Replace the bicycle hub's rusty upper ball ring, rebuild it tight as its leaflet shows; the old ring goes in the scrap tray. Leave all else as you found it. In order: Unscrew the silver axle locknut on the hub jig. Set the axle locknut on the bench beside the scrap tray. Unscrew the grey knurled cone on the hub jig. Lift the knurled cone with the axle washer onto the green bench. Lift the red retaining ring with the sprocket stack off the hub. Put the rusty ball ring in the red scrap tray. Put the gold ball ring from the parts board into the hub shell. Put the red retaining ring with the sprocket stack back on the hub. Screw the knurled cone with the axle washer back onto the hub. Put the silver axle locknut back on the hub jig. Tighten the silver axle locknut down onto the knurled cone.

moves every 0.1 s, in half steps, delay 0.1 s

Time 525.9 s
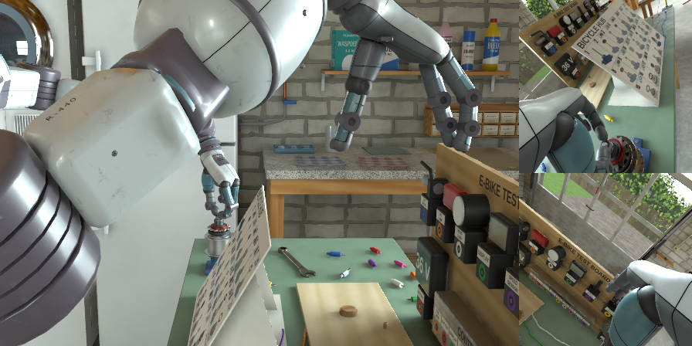C512 R543522432501600501598499519119t521486652i530630654m506630655e456529351 L477606632499600501427499569001t523458634i528427636m509445580e353527662

L498508501499436498500
L498508501500438500500
L498508501502440499500
L497508500502438499500
L499508498500438500500
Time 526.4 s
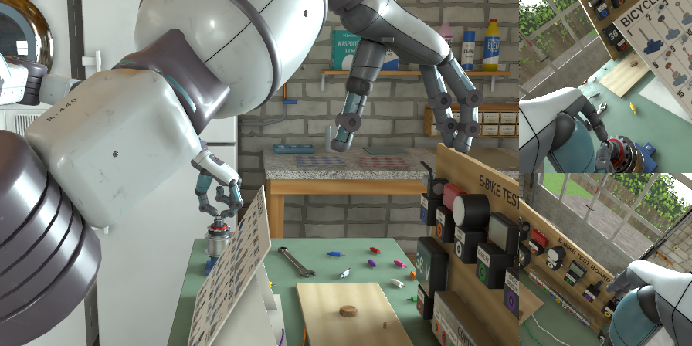C512 R543523432501600501598499519119t521486652i530630654m506630655e456530351 L477606633499600500402499519002t522458634i528427636m509445579e344523662

L499510498500438500500
L499510498500436500500
L499508498502426499500
L499508498503416500500e547516503
L499508498501408502500
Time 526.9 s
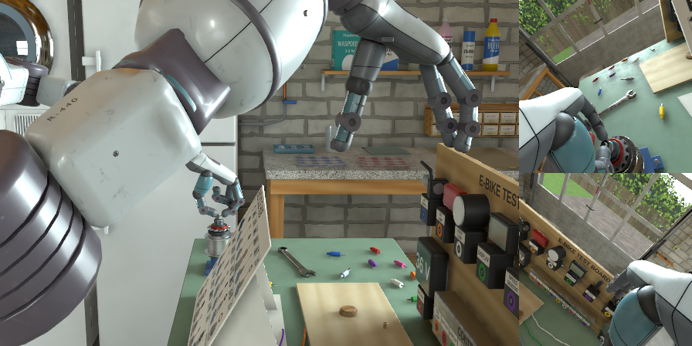C512 R543523433501600501598499519119t521486652i530630654m506630655e456530351 L476606633500600499410500456001t522458634i528427636m509445579e348525662

L499508498501394502500
L499508498502384503500
L500508497502384503500
L500508497502382503500t507474484e630542478
L503508498504382505500t506473484
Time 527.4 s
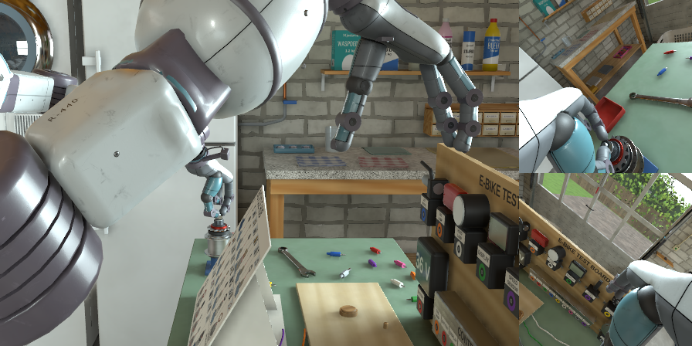C512 R543523432501600501598499519119t521486652i530630654m506630655e456530351 L476606632501600498472499404002t522458634i528427636m509445579e367533661

L503508498504400505500
L503508498504444505500
L503508500501480504500
hold
hold
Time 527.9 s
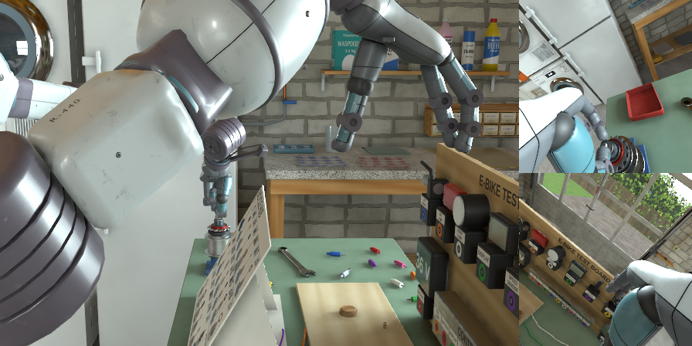C512 R543523433501600501598499520119t521486652i530630654m506630655e457530351 L476606632501600500537500407002t522458634i528427636m509445579e385539657

L503504500t503483491i502516490
L503502500t500497499i500503499
Lt501500500i501500500
L503502500500506500500t501501500i501499500
L501502502500544500500t501502500i501498500
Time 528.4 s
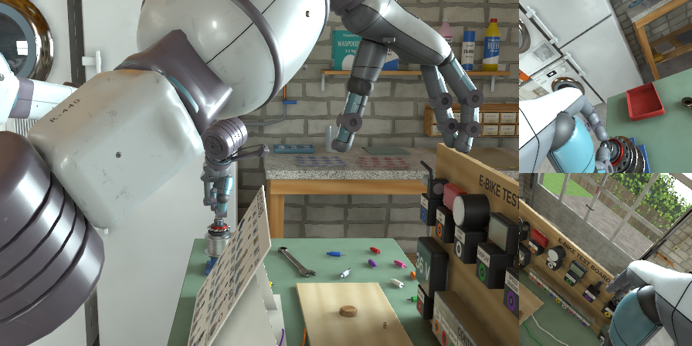C512 R543523433501600501598499519119t521486652i530630654m506630655e456530351 L476606632500600500537500407002t522458634i527427636m509445579e385539657

L498502501500584500500i500498500
L497500502499606498500t500505500i500496500
L497500502499610498500e390454523
L498500501498612497500i500497500
L500500500498612497500t501500500i499499500m500501505
